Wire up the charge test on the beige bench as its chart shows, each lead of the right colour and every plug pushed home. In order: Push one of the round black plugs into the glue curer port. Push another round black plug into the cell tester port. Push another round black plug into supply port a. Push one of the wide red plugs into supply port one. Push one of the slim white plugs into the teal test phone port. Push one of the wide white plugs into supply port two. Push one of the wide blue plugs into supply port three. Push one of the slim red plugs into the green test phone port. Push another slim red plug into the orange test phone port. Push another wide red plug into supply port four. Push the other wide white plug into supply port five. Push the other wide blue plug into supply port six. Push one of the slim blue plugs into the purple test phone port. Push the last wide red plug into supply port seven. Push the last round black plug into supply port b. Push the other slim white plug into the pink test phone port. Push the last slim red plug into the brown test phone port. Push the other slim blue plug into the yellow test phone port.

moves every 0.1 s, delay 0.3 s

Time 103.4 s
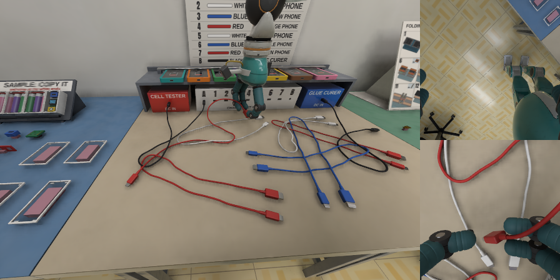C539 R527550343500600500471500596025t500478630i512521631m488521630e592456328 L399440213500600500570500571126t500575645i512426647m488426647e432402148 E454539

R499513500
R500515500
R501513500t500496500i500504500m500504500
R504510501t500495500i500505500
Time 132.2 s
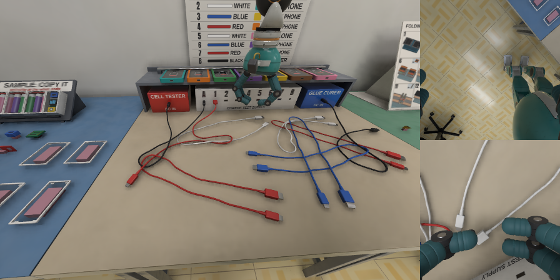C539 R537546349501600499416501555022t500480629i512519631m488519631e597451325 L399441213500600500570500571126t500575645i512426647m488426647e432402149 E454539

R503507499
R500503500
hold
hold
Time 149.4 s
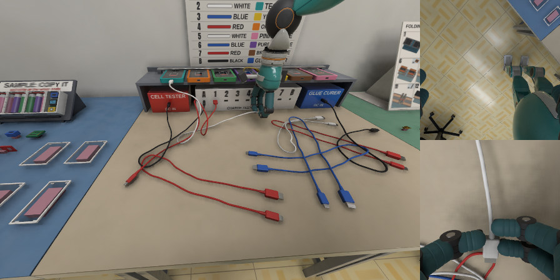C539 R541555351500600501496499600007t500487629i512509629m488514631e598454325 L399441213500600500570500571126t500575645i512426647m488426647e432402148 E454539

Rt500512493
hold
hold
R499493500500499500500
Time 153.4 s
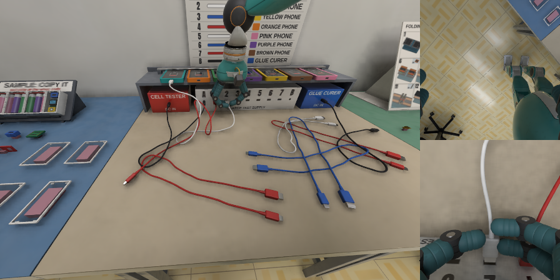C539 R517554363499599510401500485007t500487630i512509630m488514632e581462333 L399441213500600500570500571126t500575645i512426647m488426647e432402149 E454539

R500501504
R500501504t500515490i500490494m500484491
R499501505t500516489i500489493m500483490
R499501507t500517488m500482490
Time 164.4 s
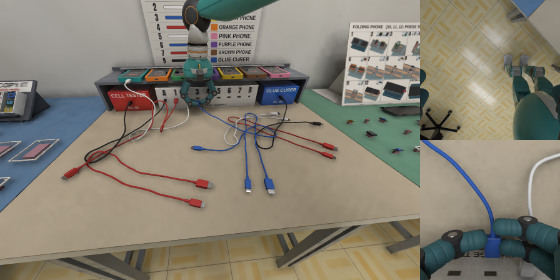C539 R491554366497600500402497483007t500489629i512511630m488515631e558472336 L399441213500600500570500571126t500575645i512426647m488426647e433402148 E454539

R500500506501501499500
R500500507
R499500507
hold
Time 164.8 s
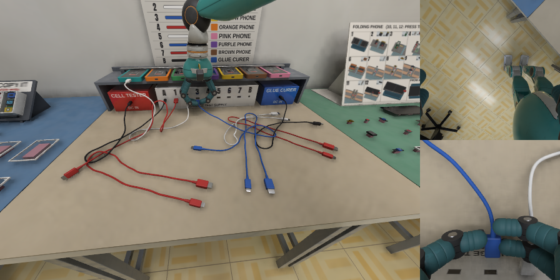C539 R491554367498600501402498483007t500489629i512511630m488516631e558471337 L399441213500600500570500571126t500575645i512426647m488426647e433402149 E454539

R500500501
hold
hold
R500500501500501500500
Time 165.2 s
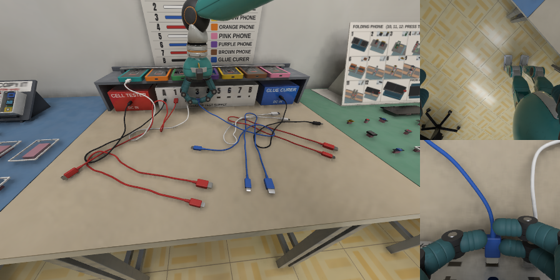C539 R491554369498600502401499483007t500489629i512511630m488516631e556471337 L399441213500600500570500571126t500575645i512426647m488426647e433402148 E454539

R499500502
R499501503
R499502504
R500502504
R500501504
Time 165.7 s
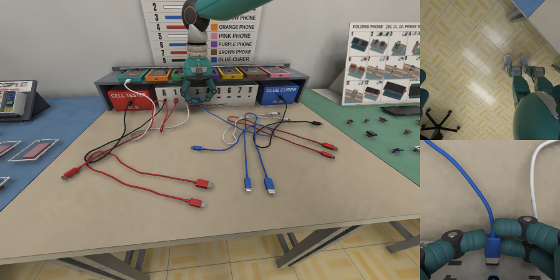C539 R491554370498600502401499484007t500489629i512511630m488515631e556472337 L399441213500600500570500571126t500575645i512426647m488426647e433402149 E454539

R500500505
R500500506
R499500508
R499500509
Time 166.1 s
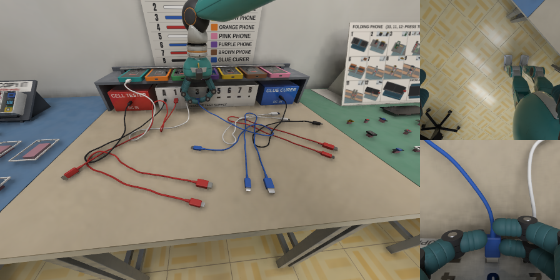C539 R491554371498600501401498484007t500489629i512510630m488515631e555472337 L399441213500600500570500571126t500575645i512426647m488426647e433402149 E454539

R499500510
R499500510
hold
hold
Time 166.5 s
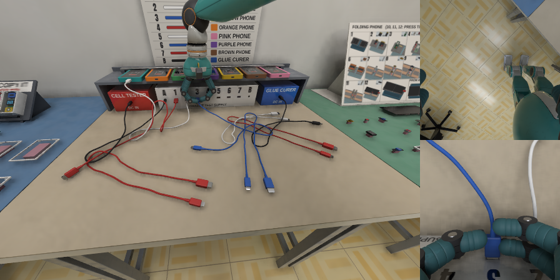C539 R491554373498600501401498484007t500489629i512510630m488515631e554473337 L399441213500600500570500571126t500575645i512426647m488426647e432402149 E454539

hold
hold
hold
R500500504
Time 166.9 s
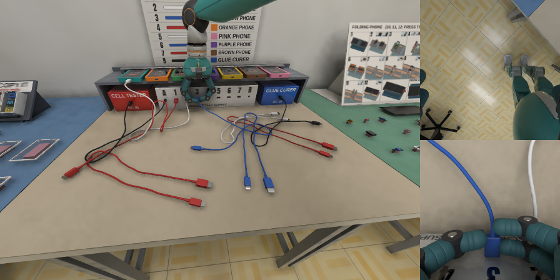C539 R491554373498600501401498484007t500489629i512511630m488515631e554473337 L399441213500600500570500571126t500575645i512426647m488426647e432402149 E454539

R500500501t500511492i500493495m500487493
R500500500t500500498i500501499m500496497
R500499500t500493500i500507501m500502499
R500493499t500492500i500508501m500503499
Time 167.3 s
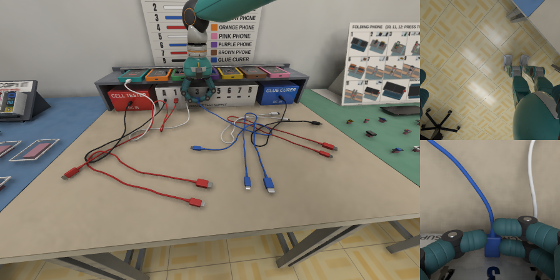C539 R491554373498600502401498484007t500489629i512511630m488515631e554473337 L399441213500600500570500571126t500575645i512426647m488426647e433402149 E454539

R501486495i500506501m500502499
R501481484500499500500t500496501i500504501m500503500
R500479474499497500500t500498500i500502500m500502500
R493476469499490499500t500499500
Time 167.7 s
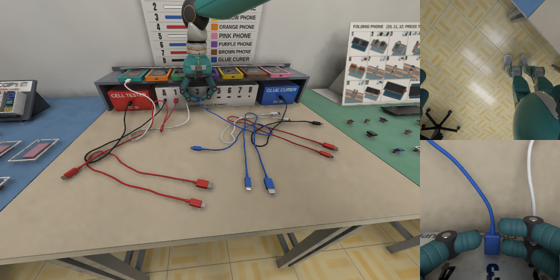C539 R491552372498600502401498484018t500482629i512516630m488517630e555472337 L399441213500600500570500571126t500575645i512426647m488426647e433402149 E454539

R483474468500481499500
R473473467500471500500e486487500
R468474465499465500500e478488499
R468478467499465499500e475492498
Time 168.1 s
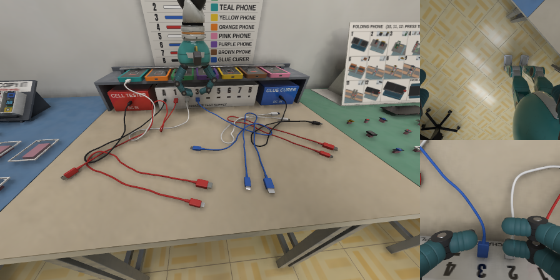C539 R489542361498600501404499474022t500480629i512519631m488519630e559466337 L399441213500600500570500571126t500575645i512426647m488426647e432402149 E454539

R469485470500467499500e473497498
R470496472500468499500e472502497
R470504471499467500500e471506496
R467510468499464500500e467508493
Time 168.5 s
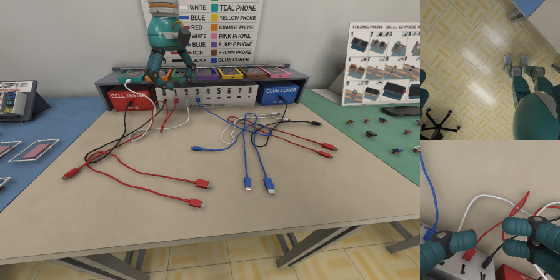C539 R475532347499600500428499431023t500480629i512519631m488519630e551462337 L399441213500600500570500571126t500575645i512426647m488426647e433402149 E454539

R464516465500461500500
R461517463500459500500
R460517462500458500500
R461517462500457501500
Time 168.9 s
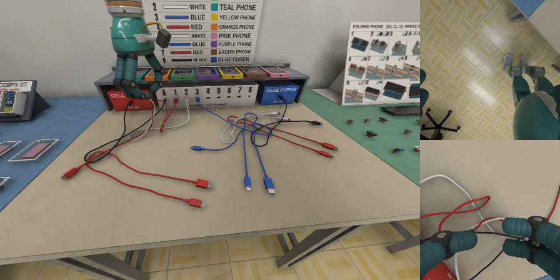C539 R461535333500600499473499404023t500480629i512519631m488519630e538464335 L399441213500600500570500571126t500575645i512426647m488426647e433402149 E454539

R461517462500458501500
R462517463501459501500e459509473
R464516464501460500500e461508471
R469514469500466500500e468509472
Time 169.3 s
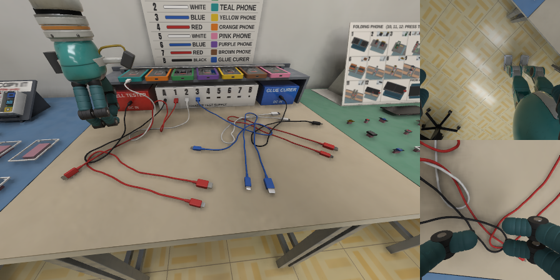C539 R444542317500600499536499407023t500480629i512519631m488519630e520470328 L399441213500600500570500571126t500575645i512426647m488426647e433402149 E454539

R474512475500472501500e475509475
R481507483500480501500e483505481
R489506488500487501500e489504487
R495504494500493500500e495502494
